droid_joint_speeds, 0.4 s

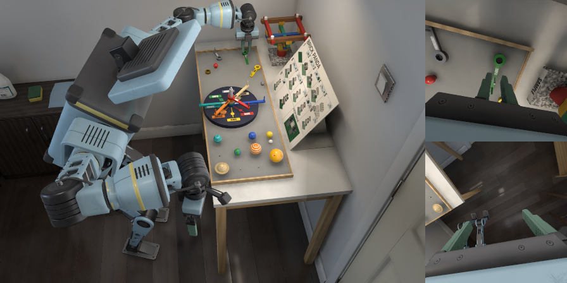R joints 12 124 32 102 123 -91 28, 445 -400 321, 0 0 -100, 0 -100 0, 110. L joints 98 75 -69 56 -94 86 86, 456 703 61, 0 0 -100, 96 28 0, 21. Torso joints 354. Base. Camera 606 -919 1299, -13 62 -77, 98 18 -3

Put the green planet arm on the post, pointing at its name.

[0.00, 0.00, 0.00, 0.00, 0.00, 0.00, 0.00, 0.00, -0.02, -0.04, -0.22, -0.06, 0.13, -0.22, -0.02, 0.81, -0.001, 0.000, 0.000, 0.000]
